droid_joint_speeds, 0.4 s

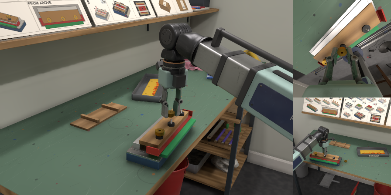R joints 18 106 59 59 0 -106 -163, 579 -175 112, 0 0 -100, -58 -82 0, 26. Torso joints 495. Base. Camera 235 565 469, 47 -81 -36, -86 -51 3

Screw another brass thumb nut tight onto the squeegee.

[0.00, 0.00, -0.001, -0.001, 0.00, 0.00, -0.02, 0.78, 0.000, 0.000, 0.000, 0.000]
